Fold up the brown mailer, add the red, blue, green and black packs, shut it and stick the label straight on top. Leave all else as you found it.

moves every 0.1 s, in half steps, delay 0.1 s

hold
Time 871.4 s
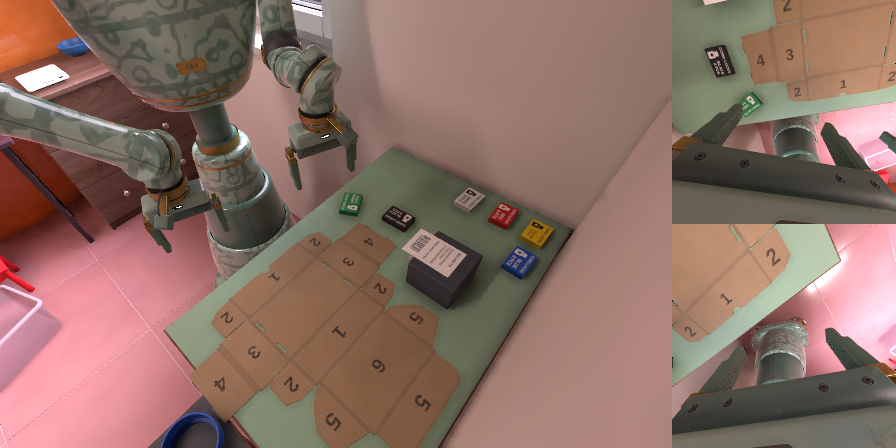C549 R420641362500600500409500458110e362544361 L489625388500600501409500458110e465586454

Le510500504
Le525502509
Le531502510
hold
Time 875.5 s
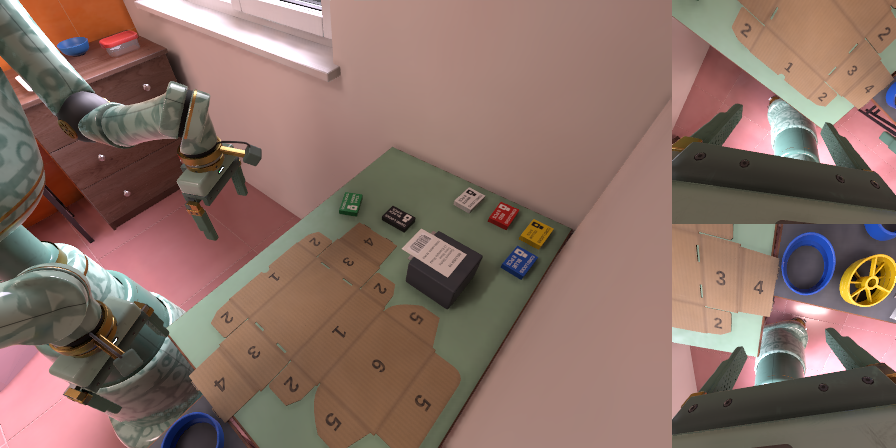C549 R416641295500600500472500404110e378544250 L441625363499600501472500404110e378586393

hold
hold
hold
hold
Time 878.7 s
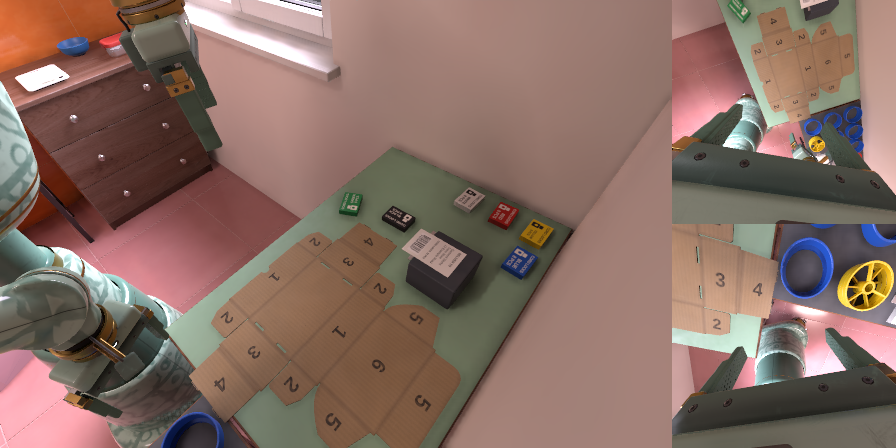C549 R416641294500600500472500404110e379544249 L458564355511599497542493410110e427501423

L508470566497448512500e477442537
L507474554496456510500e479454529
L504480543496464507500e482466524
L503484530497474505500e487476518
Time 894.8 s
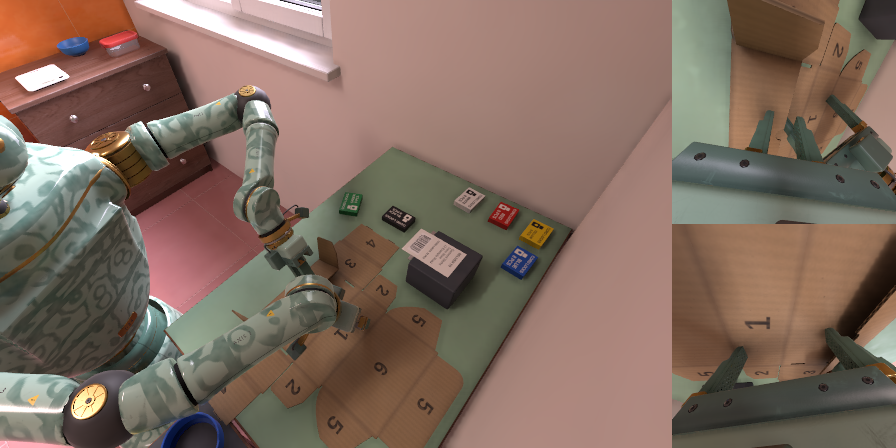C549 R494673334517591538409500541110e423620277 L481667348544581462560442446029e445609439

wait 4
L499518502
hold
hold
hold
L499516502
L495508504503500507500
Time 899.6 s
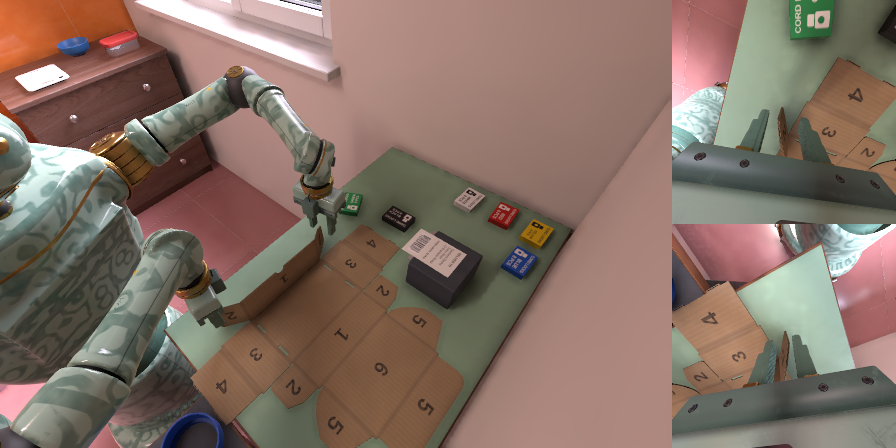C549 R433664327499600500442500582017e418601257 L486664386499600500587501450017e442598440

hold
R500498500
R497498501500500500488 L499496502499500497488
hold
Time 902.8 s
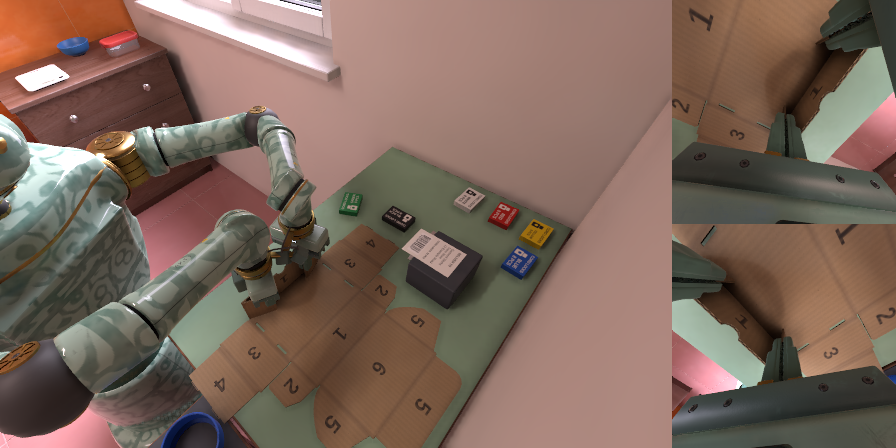C549 R458663337501600501536501407002e421594277 L476664360499600499409500542002e450616427

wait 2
R494502491497500501500 L511500509502496497500
R496502483497522501500 L519500507502474497500
R498502473499546502500 L528500504503452499500
R498504466499564502500 L537500504503434499500
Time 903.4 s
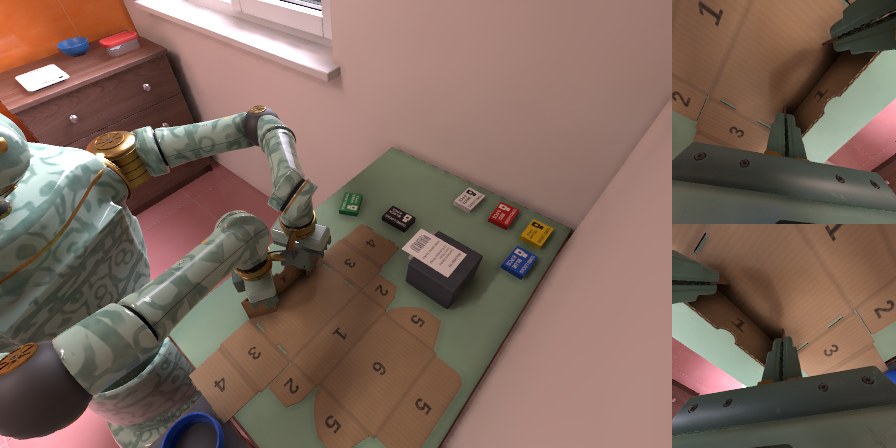C549 R459663335501600501520500402002e421594275 L478664359499600499403499526002e451615426

R494502461499570502522 L541500507504426498522
R491502461497574501500e495504462 L540500511502424497500
R491500466498574499519 L532496508501424498504
R489494469500574500500 L529492511500426500500
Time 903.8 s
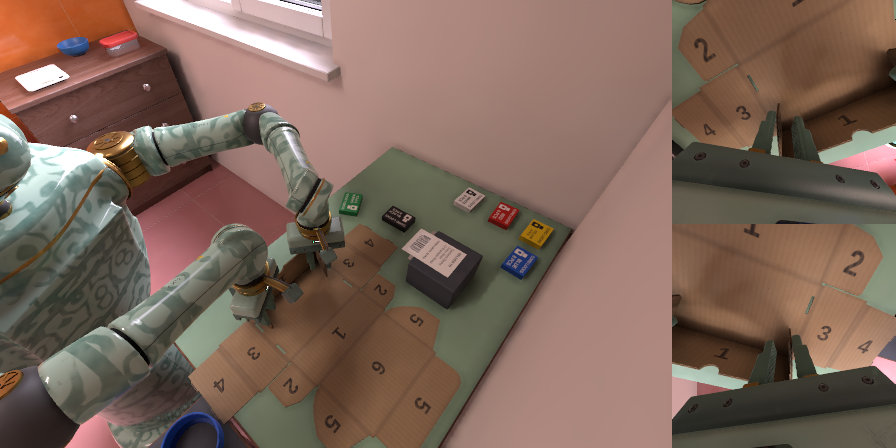C549 R458664328500600500467500406026e420595268 L486664360500600500404500472026e452612424

R486482470500570500510 L526484511498428499503
R493460470500552500500 L520472513500442500500
R506442464501532498526 L521458508500456500519
R529452438502516497500 L542456493499466502500
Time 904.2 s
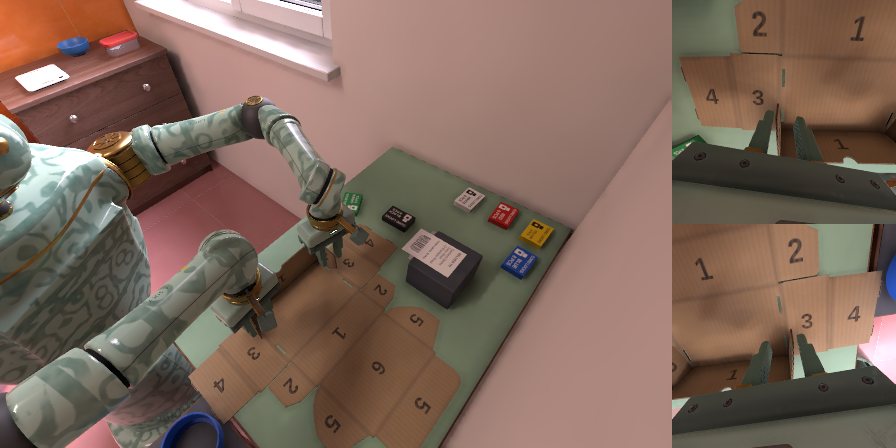C549 R457656321501600500434501425062e417591261 L491658363500600500425499434048e452606423

R549480410505506496517 L570464478496474502522
R556514403505502496500 L592482463496486502500
R546538418505500496500 L595498458495496504510
R526550455 L574524464
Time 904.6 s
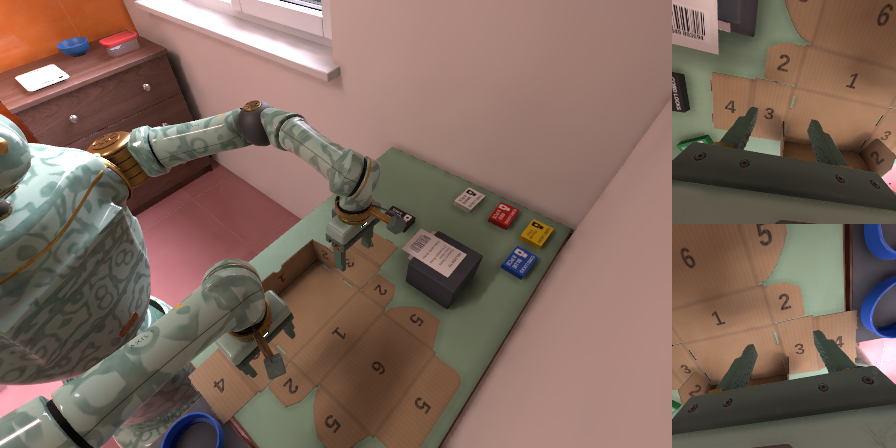C549 R467657303504600504432505427079e414593251 L508654356497600497434495425080e455605405

R509550482 L551546475497500501500
R500532500 L527554486
L510546495
L501526498
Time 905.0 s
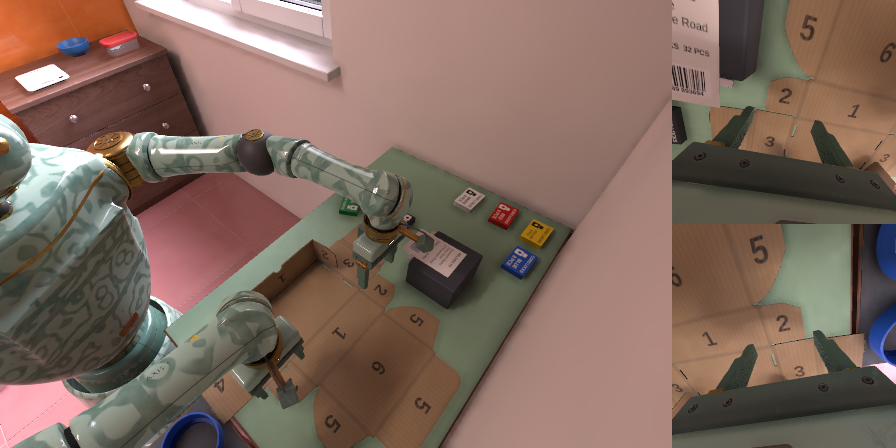C549 R468665301504600504432506427079e415597250 L515663353496600496434494425080e456611394

R497498501
hold
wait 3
L497498501
hold
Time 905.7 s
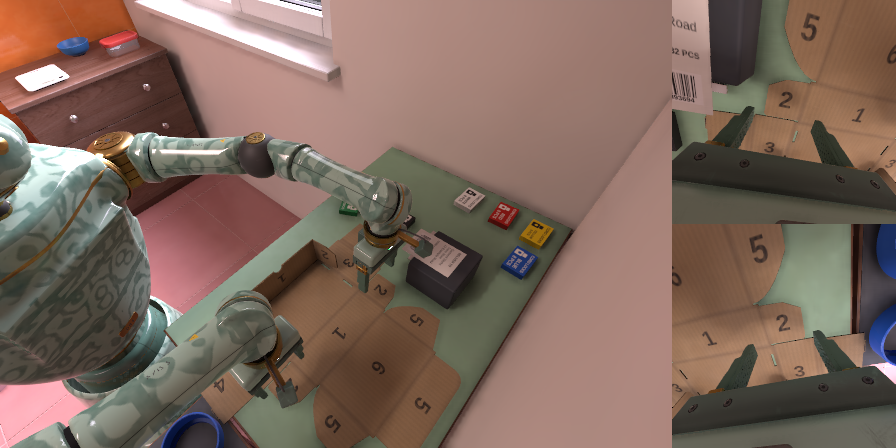C549 R468665301504600504432506427079e415597250 L515665353496600496434494425080e456612394

hold
hold
R498518503 L493518500499502502500
R497536505503500499500 L487536499
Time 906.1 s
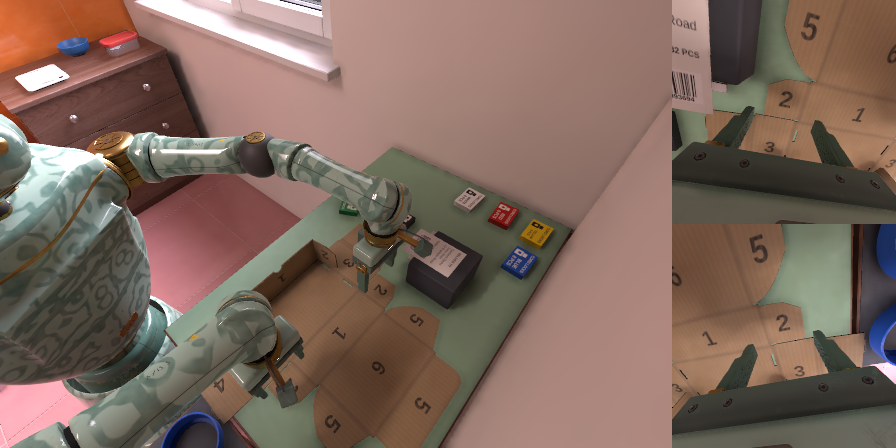C549 R468666301504600504432506427079e415598250 L515666353496600495433494426080e456613395

R497542505 L488540500
R498530503 L493530500
R498522503 L496522500
R499520502 L497520501
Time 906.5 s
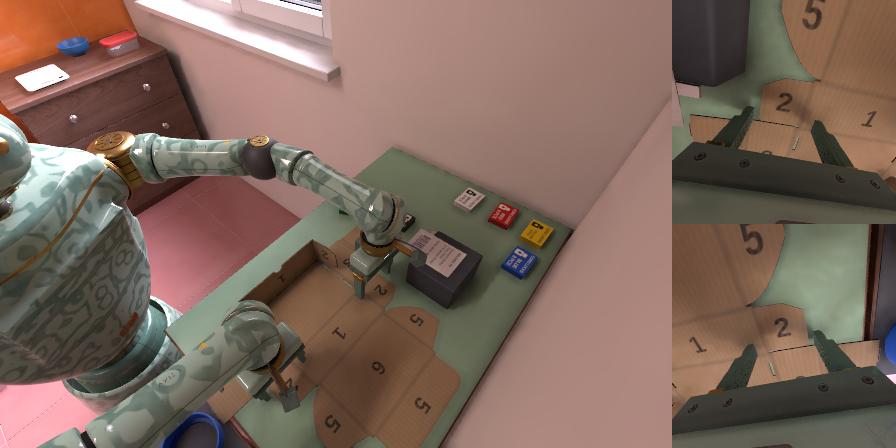C549 R467673302504600505432507427079e416602249 L513673353496600495433494426080e456616397

R500514500 L498512499
hold
hold
R506502506 L493500493
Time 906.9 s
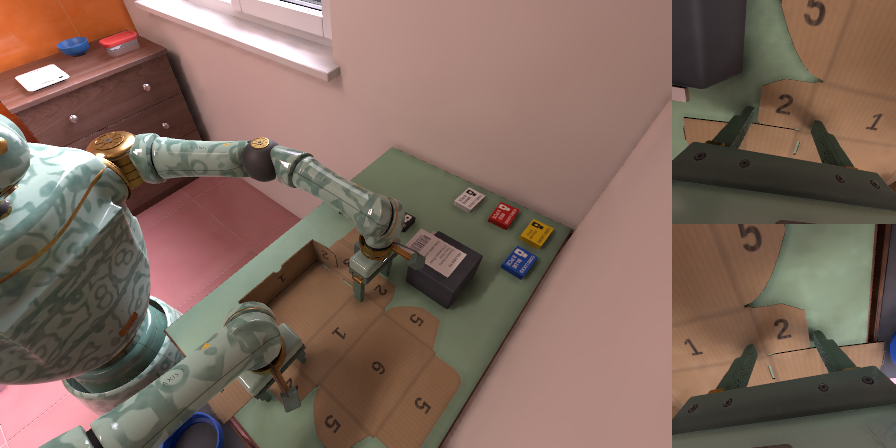C549 R468674302504600504432506427079e416603250 L513674353496600496433494426080e456617397

R511500512 L487500487
R512498515501498498500 L486498484
R509496512 L489496488
R509488512 L490488486
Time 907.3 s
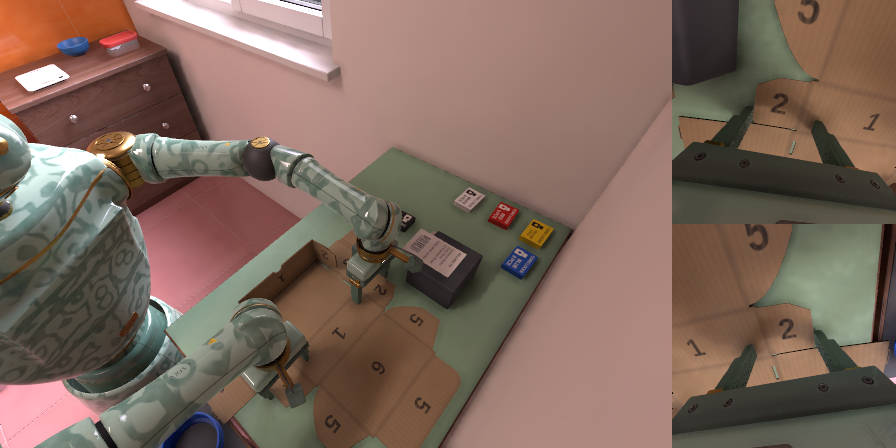C549 R469674303503600503432504427082e417603253 L512674352497600497433496426083e456617398

R508478510 L488480485
R508470510 L487474483
R509468512 L486472482
R512472515 L484474481
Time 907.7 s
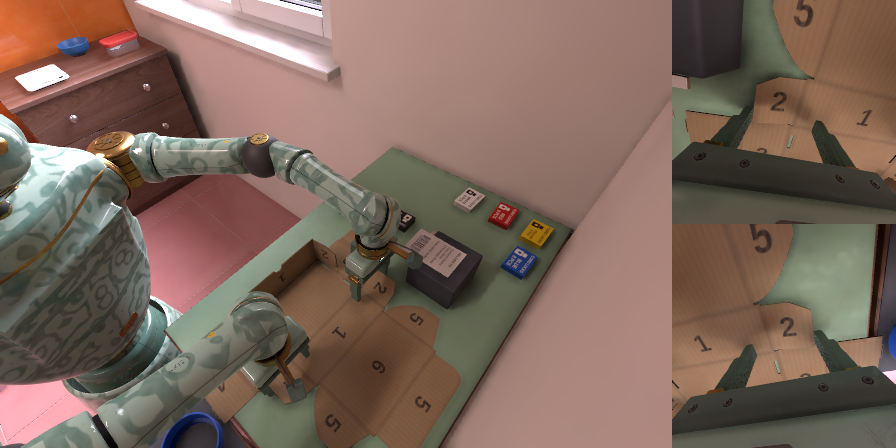C549 R469669304503600503432504427081e417600254 L511669351497600497434496425082e456614398

R510478514 L487480483
R501500503 L497504493
R490524489 L508528505e500510496
R490536489 L507538507
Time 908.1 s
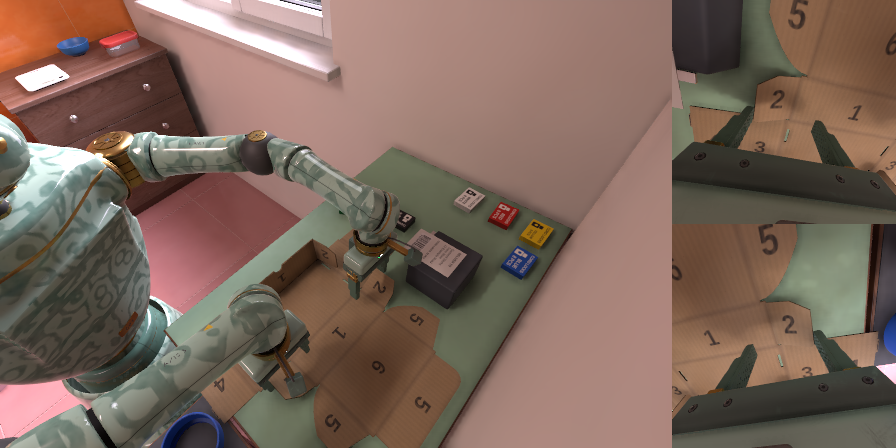C549 R469669304503600504433505426080e417600253 L511669351497600497433495426081e456614397

R496530495 L502530501
R500516504 L495516497
R505502508 L491504492
R506488509 L491490492
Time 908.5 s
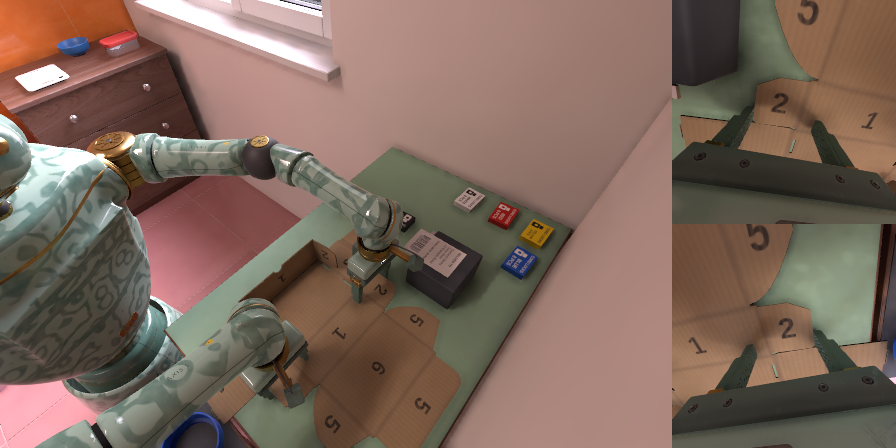C549 R469673303504600504432505426081e417603252 L512674352496600496433495426082e456616397

R506476509 L490478489
R509468512502500497500 L488470485
R512466515505500496500 L486468482495500504500
R516466519507500493500 L482466477490502508500
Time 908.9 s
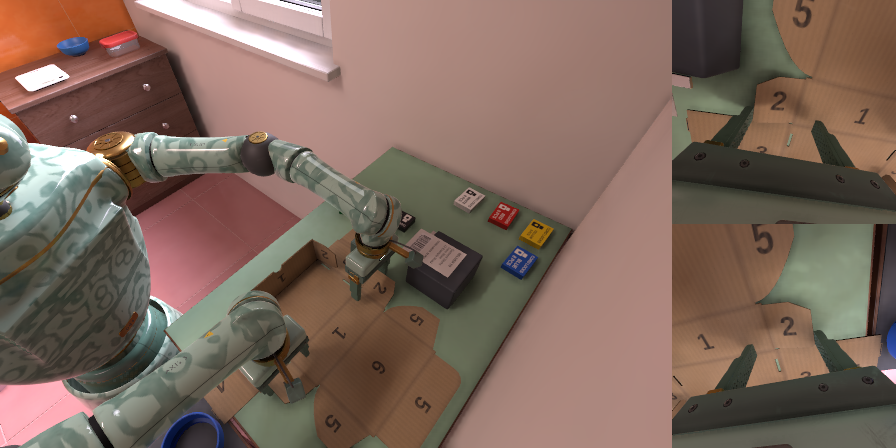C549 R470668304503600504432505427081e417600253 L511668351497600496434495425082e456613397

R520464524512500489500 L476468474488502511500
R528466531516498486500 L472470466484502514500
R533474537519498484460 L466476460481502516460
R534492540524500477460 L466494460475502522460
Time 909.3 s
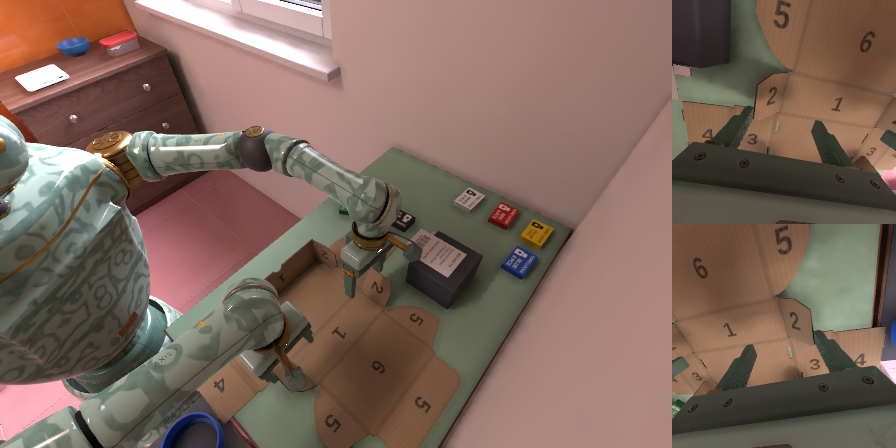C549 R474660309510599511433515427081e416598254 L507659346491599489434486426070e456610397

R533516537528500475460 L468520461470502529460
R532544536527500479481 L473542467474500526500
R530560535521500485500 L476550471481500519500
R524544529514500490500 L476538474489500510500
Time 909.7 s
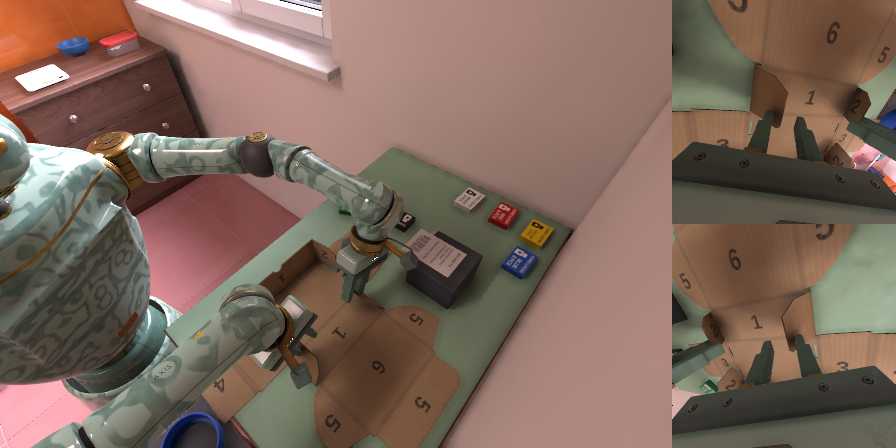C549 R481665316524593527437536431031e417606250 L501666339475593473438463431030e456616397

R512530519 L478528482493500503500
R505522510502500497500 L487520490
R503508502 L498508499500500500500
R492484490495500504500 L510484511508500495500
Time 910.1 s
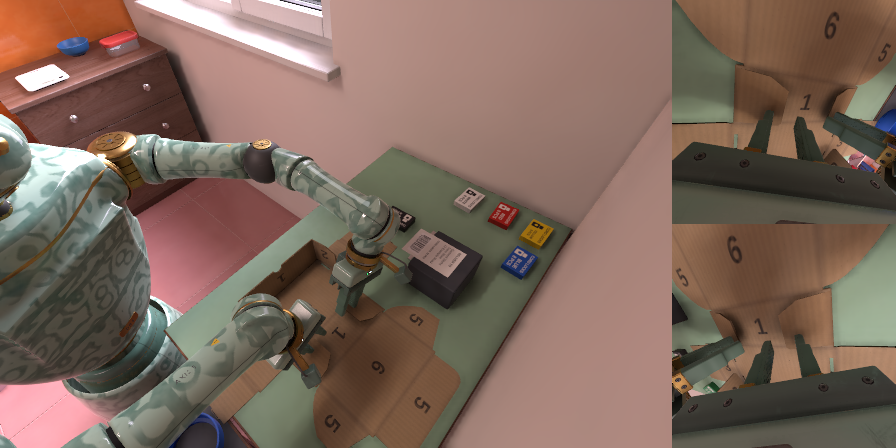C549 R483669318527592529438539432031e417610252 L498670336474592471438461432030e456619398

R483472478489500510500 L520464524514500490505
R479478466485498521500 L537456547524500480500
R478492456482498533500 L546452562533500473500
R480504452481498538500 L532440558537502478500
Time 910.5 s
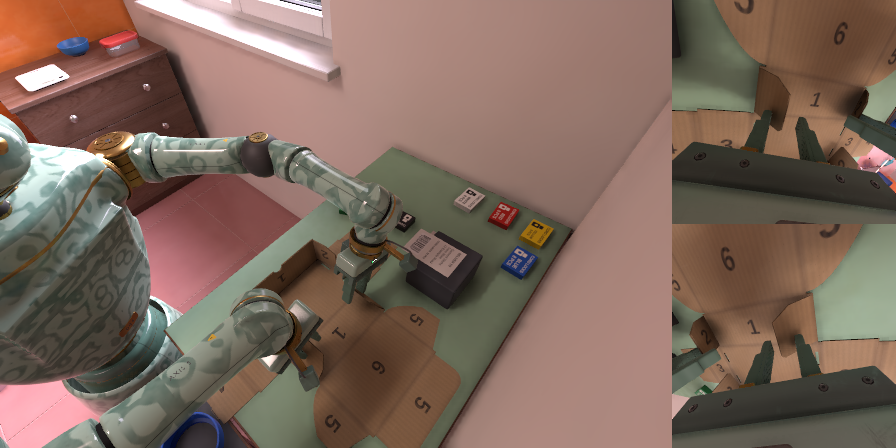C549 R479666312513597520434524429031e418604254 L505662345486598486435480427035e456612397

R481510455482498536500 L509426543535502489500
R484510464486498529500 L494432525528502496500
R490506475490498520469 L490450515522500499500
R494504487494498510500 L493474507
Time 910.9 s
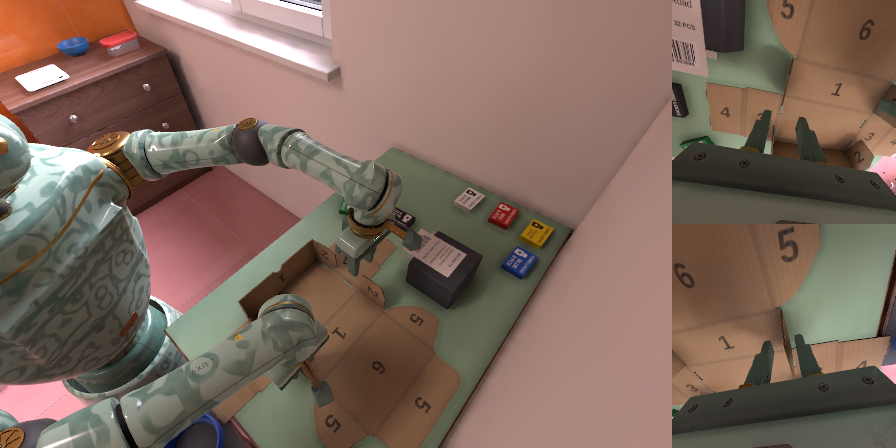C549 R476667304492599511432502427016e420603260 L506649351491599506433498426035e455602393

R498500496498500503500 L496490502504500500500
L497498501
hold
hold
R497498501493500493500
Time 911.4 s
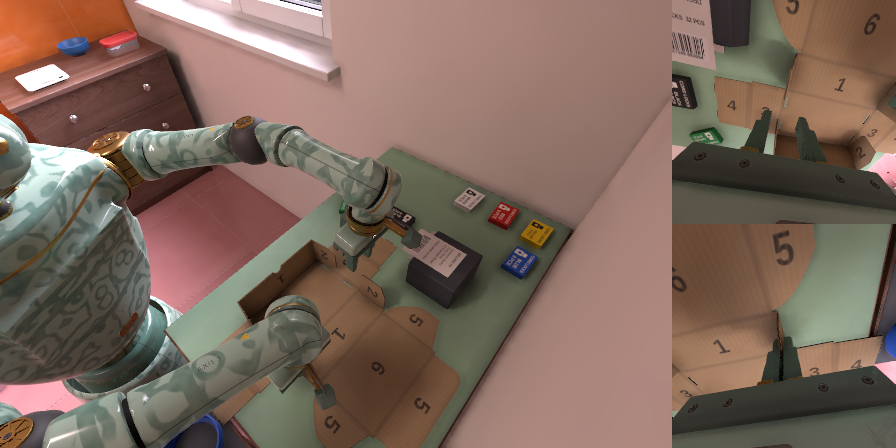C549 R476668304490599510432501426002e420603261 L505648351491599508433500426035e455601392

R495494504486500484500
R496492507478500475500
R495490508473500471500
R492490509471500468500
